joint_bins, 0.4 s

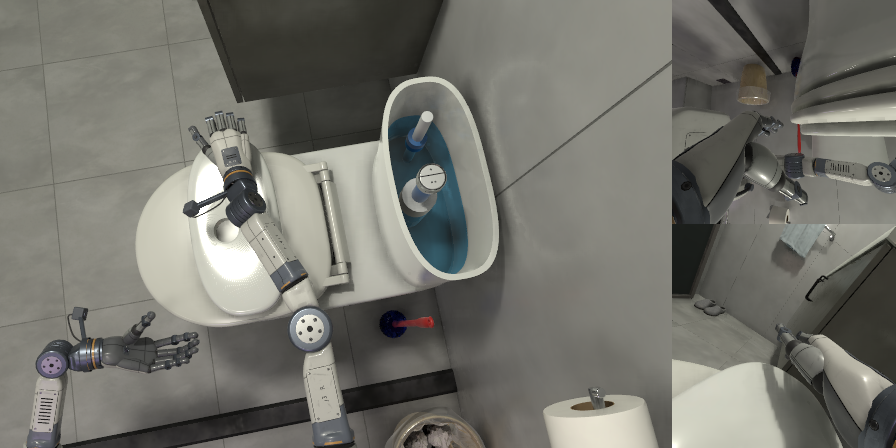R joints 87 4 -91 27 56 -26 42, 759 -60 465, 47 11 -88, 88 5 48, 0, tips 64 96 80, 23 80 105, 4 85 112, -13 79 106, -31 69 91. L joints 17 50 -12 108 129 -75 145, 384 88 500, 27 -89 36, 46 44 77, 96, tips 15 12 123, 21 -106 124, 4 -106 125, -13 -107 122, -28 -104 102. Torso joints 12. Camera 330 -210 1583, 18 -5 -98, -18 -98 2

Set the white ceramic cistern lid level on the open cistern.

126 129 128 128 126 130 130 0 128 128 128 128 128 128 128 128 128 128 128 128 128 128 128 128 128 128 128 128 128 128 255 128 128 128 128 128 128 128 128 128 128 128 128 128 128 128 128
